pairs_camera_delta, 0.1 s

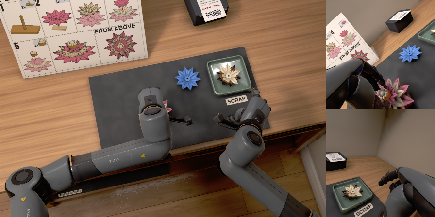R 232 -8 1213, -17 -9 98, 71 -71 6, 58, tips 16 -4 124, 28 97 125, 6 44 75, -13 40 66. L -24 -2 1269, -1 31 95, 18 94 -30, 31, tips 17 -24 123, 26 -71 125, 6 -70 124, -13 -40 66. Camera 1280, 1 -33 -94

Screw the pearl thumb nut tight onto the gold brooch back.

R: position x=+0 y=+0 z=+0 rotation rx=+0.0 ry=-0.1 rz=+0.0 grip=-1 thumb thumb_x=+0 thumb_y=+0 thumb_z=+0 index index_x=+0 index_y=-1 index_z=+0 middle middle_x=+0 middle_y=+0 middle_z=+0 ring ring_x=+0 ring_y=+0 ring_z=+0 | L: position x=+1 y=-1 z=+0 rotation rx=+0.8 ry=-8.8 rz=-21.8 thumb thumb_x=+0 thumb_y=+0 thumb_z=+0 index index_x=+0 index_y=+0 index_z=+0 middle middle_x=+0 middle_y=+1 middle_z=+0 ring ring_x=+0 ring_y=+0 ring_z=+0
